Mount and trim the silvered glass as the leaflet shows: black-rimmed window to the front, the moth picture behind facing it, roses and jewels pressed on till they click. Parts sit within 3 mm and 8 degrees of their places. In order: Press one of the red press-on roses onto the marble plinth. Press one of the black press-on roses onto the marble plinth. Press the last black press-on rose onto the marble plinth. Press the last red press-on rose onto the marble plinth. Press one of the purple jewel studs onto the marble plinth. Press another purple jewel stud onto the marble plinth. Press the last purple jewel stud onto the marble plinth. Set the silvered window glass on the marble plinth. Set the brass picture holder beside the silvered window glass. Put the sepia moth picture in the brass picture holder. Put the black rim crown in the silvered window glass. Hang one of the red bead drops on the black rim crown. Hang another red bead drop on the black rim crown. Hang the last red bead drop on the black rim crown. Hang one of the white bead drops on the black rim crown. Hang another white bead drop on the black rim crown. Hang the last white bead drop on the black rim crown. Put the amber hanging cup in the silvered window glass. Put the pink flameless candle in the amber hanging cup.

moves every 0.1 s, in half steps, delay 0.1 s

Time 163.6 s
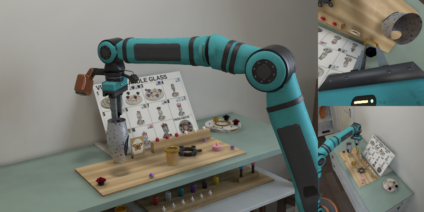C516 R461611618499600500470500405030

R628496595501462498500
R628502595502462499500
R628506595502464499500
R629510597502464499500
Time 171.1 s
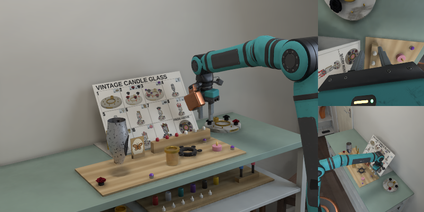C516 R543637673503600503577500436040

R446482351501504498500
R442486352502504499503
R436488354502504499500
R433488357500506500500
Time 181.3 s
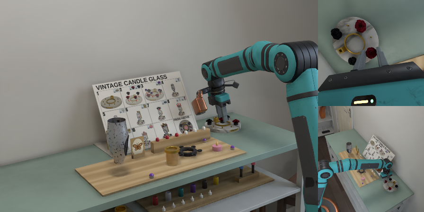C516 R565646698519598507537500407031

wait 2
R499512498
R499526498
R500532500
R500528500
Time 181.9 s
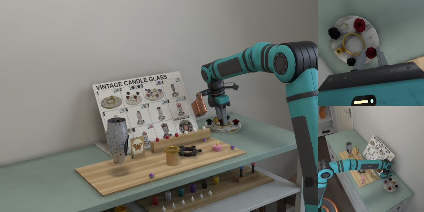C516 R565649698519598507537500407031

R501522498
R501522498
R501522498
R499522498
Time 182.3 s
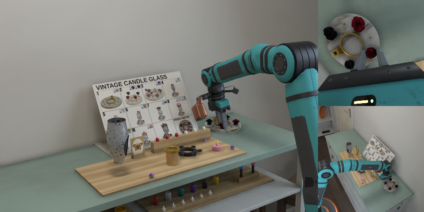C516 R565652698519598508537500407031

R499522498
hold
hold
hold
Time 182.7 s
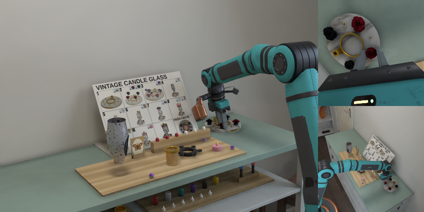C516 R565653698519598508537501407031

hold
R499512498
R499504498
R499498498
R499494498
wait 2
R499496496
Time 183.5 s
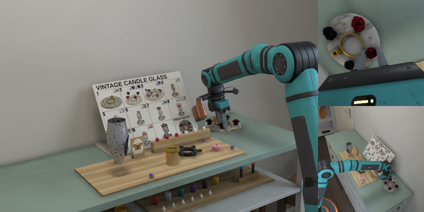C516 R565653698519598508537500407031

R499498496500500500510
hold
hold
hold
R502498499
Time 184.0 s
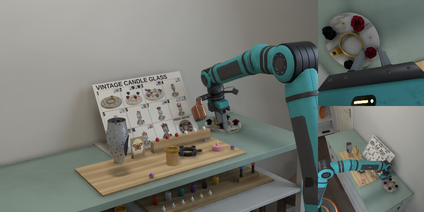C516 R565653698519598508537500407041

hold
hold
hold
R499480498
R501464496
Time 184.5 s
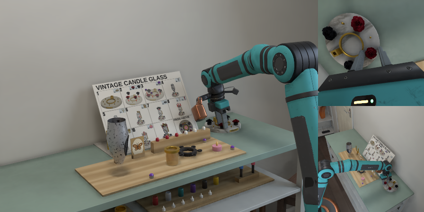C516 R565653698519598508537500407041

R501450487
R501450473499504502500
R501464446498508507500
R501482415496514509500
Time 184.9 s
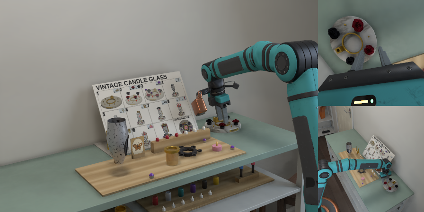C516 R565645696518598507536500407041

R502498383497518511500
R500502361495524512496
R503504349496526514500
R502502346496526514493
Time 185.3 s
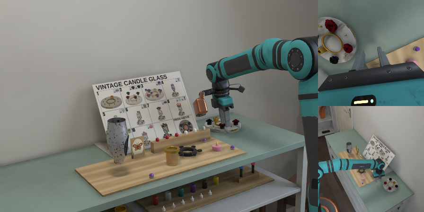C516 R565645675513599503524500403037

R501500350497524513500
R502498358497524513500
R501500379497520513500
R502504404497516513500
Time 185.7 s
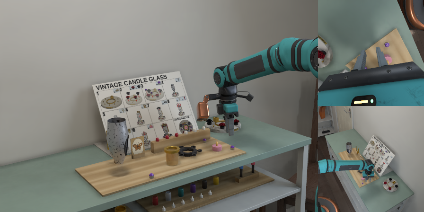C516 R566645649505600501510501400030

R501510435498510509500
R500514463
R500512484
R500506494
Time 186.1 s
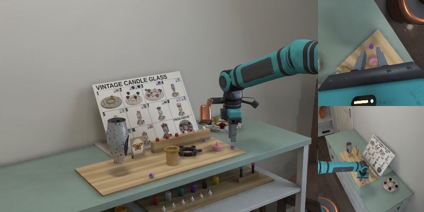C516 R566647638500600500504500400030

hold
hold
hold
R499516498
R500534500
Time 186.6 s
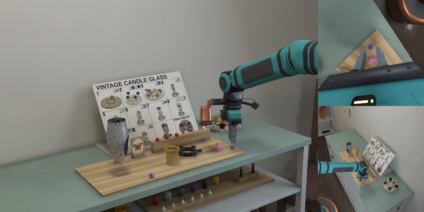C516 R566648638500600500504500400030

R502544499
R502538499
R501522498
hold
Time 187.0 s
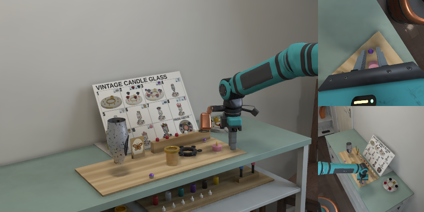C516 R566656638500600500504500400030

hold
R499498498500502500470
hold
hold
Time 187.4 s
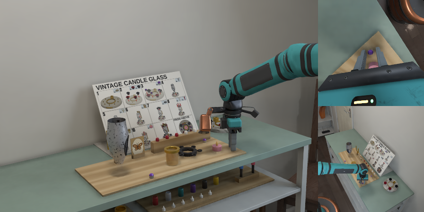C516 R566656638500600500503500400018

hold
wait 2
R502482499
R502466501
R503450510
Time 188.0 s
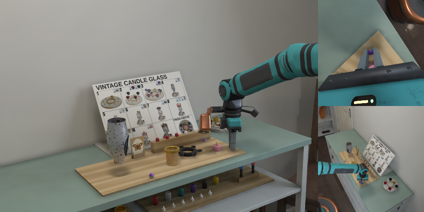C516 R566655638500600500503500400015

R507448523
R511456555
R516468587
R520478617
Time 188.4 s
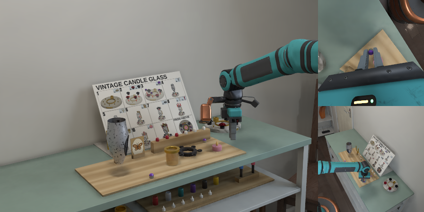C516 R567647644500600500503500400015

R525482632
R528482637
R526482638
R526484638
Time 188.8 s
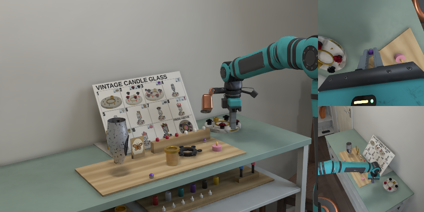C516 R571644668500600499503499400015

R527486640
R527490640
R529494639
R527504632
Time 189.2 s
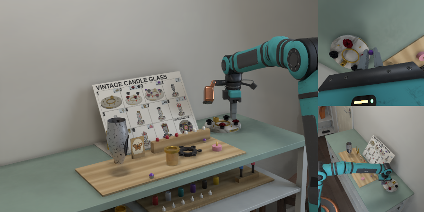C516 R575641693500600499503499400015

R524512622
R520522600
R516526579
R510526549
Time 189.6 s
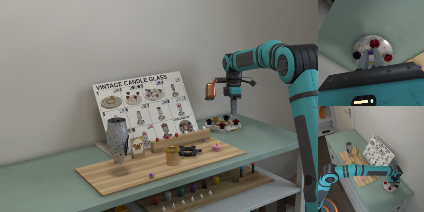C516 R580644714500600499503499400015

R505522526
R503512510
R501504502
hold
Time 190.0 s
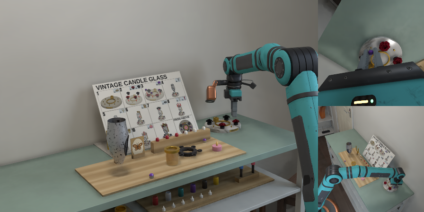C516 R581648719500600500503500400015

hold
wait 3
R499510498
R499522498
R499530498
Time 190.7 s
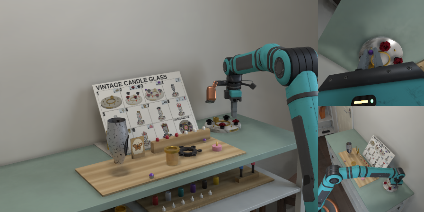C516 R581649719500600500503500400015

R499526496
R499520498
R499518498
R499520498
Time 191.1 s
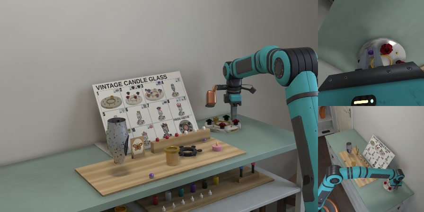C516 R580654719500600500503500400015

R499516498
R499516498
hold
hold
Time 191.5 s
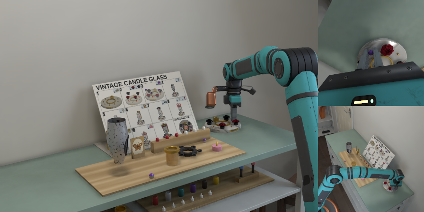C516 R580655719500600500503500400015

hold
hold
R501504498
R501496498
R501494498
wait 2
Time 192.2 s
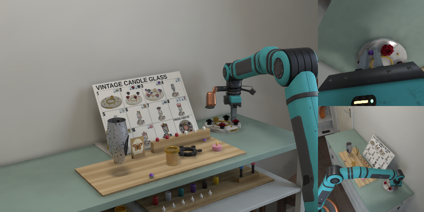C516 R580655719500600500503500400015

R501496498
R501498498500500500510
R501498498500500500506
hold
hold
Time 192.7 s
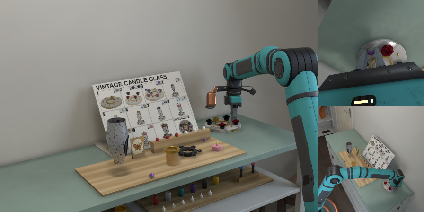C516 R581655719500600500503500400021

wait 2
R499482498
R497466497
R493446483501506502500
R484438467501514504500
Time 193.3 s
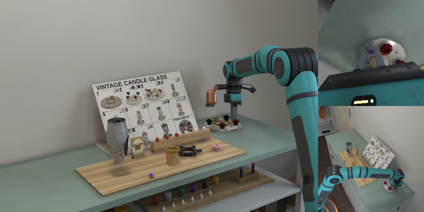C516 R580652719500600500503500400021

R471442435502530508500
R457452406501542510500
R446464382501552512500
R441474371503556512500
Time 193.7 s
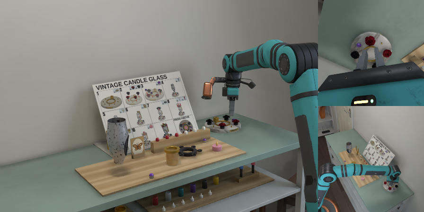C516 R575643707495600501484500401021

R438482368503556510500
R435488367505556509503
R430494370505558509500
R425500376505558511500
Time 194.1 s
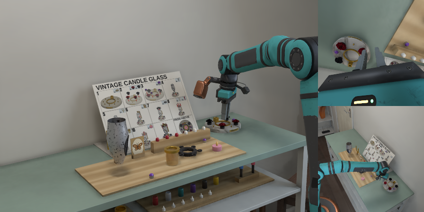C516 R564640684491599506451501413024

R415508391507558510500
R410516409507554509500
R417524434507546509500
R431528455506536507500
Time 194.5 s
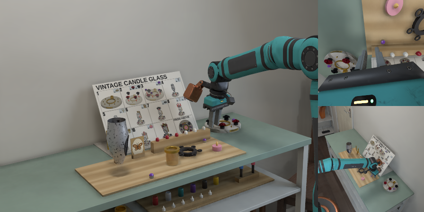C516 R549642665489598514424501435024

R454528476504524505500
R473524487503514503500
R489514497
hold
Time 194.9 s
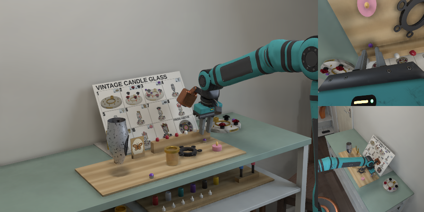C516 R541647661489598518415500447024

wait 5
R502498499
hold
hold
R500516500
R501534502
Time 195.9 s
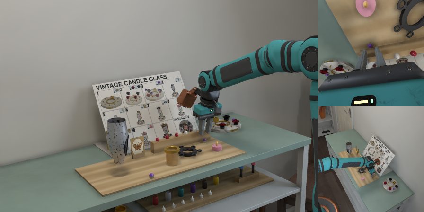C516 R541648661489598518415500447024

R499544504
R501536502
R500520500500500500500
hold
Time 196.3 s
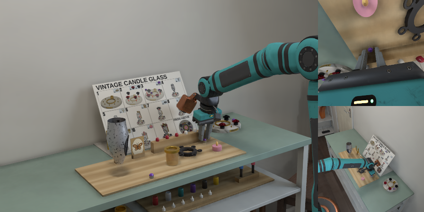C516 R540654662489598518415500447024

hold
R502498499500500500476
hold
hold
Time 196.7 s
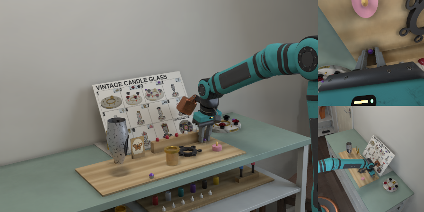C516 R540656662489598518415500447021

hold
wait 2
R499482498
R502466499
R510448499500502500500
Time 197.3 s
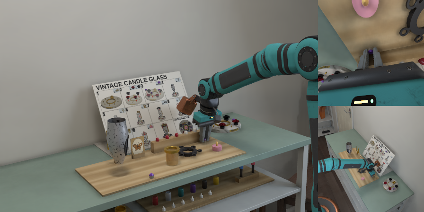C516 R540655662489598518415500447015

R521440502500504500500
R546440510500512500500
R571446524500520500500
R587458550500530500500
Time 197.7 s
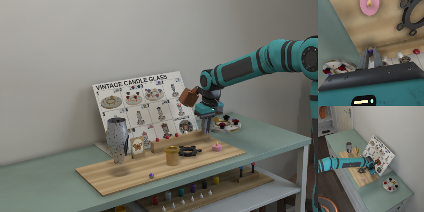C516 R544646663489598518414500450015

R591472580500534500500
R587490602499538498500
R580506615501540498500
R574514614501540498500
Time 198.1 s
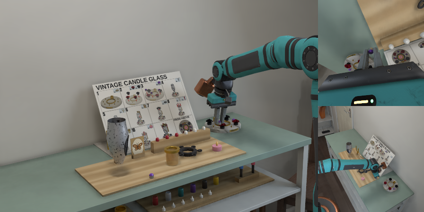C516 R559640675492598519405499467015

R566518608502536499500
R555520591502530499500
R543522571502524499500
R528522546
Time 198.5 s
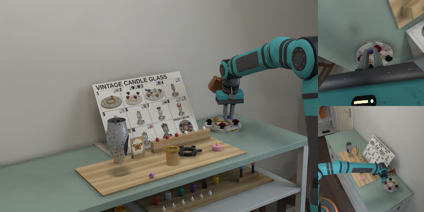C516 R571644694497598520401499489015

R516520527501508498500
R505512511
R501506502500502500500
hold
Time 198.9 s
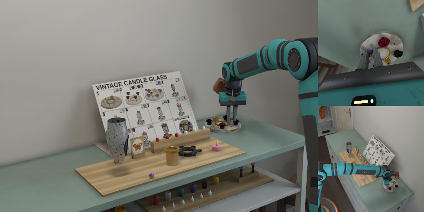C516 R575647701500598521400500496015

R499498498
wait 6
R499496496
hold
hold
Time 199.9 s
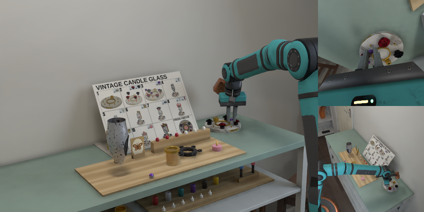C516 R574648701499598520400500497015

R499498498
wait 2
R500510500
R500522500
R500528500
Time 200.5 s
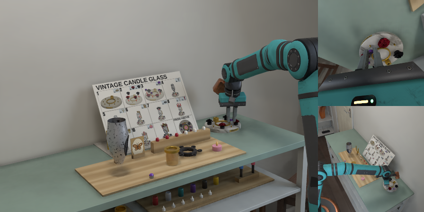C516 R574649701499598521400500497015

R501526498
R501520498
R501518498
R499520498
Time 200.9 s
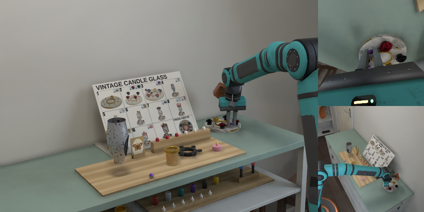C516 R574653701499598521400500497015

R499518498
R499516498500500500500
hold
hold
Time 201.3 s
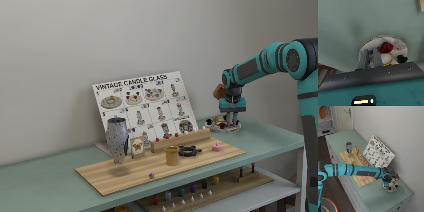C516 R575654701499598521400500497015

R499514498
hold
R499512498
R499502498
R499494498
hold
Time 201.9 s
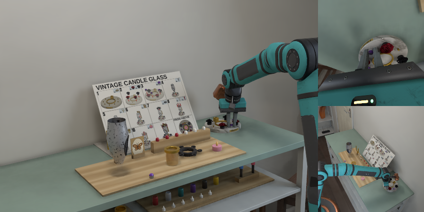C516 R575655701499598521400500497015

R499492498
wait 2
R499496498
R499498498500500500510
R499498498500500500506
hold
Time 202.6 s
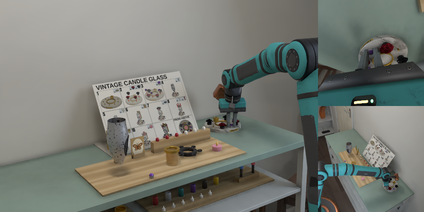C516 R574655701499598521400500497015

R499498498
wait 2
R499480498
R498462494
R489448476
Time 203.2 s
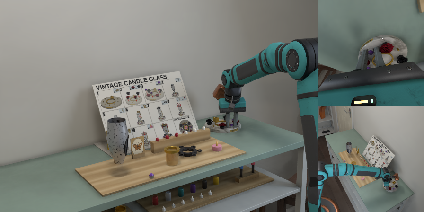C516 R574654701499598521400500497021

R476446453498502501500
R457452421496502499500
R443460393494504500500
R432466376494504500500
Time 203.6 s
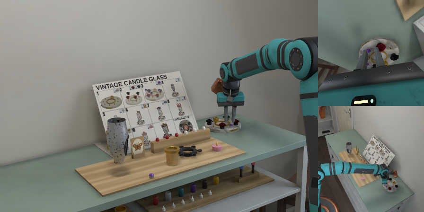C516 R571645694500598520400500497021

R425472367492506500503
R419476369
R418478369492506500500
R416478370
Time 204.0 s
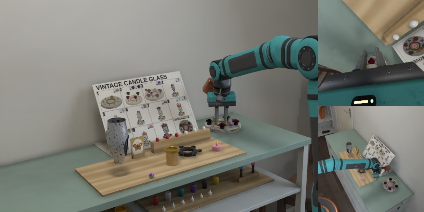C516 R558640672500599516400500500024

R414478371492506502500
R414480371494506502500
R412482371492506502504
R410484372494506502500
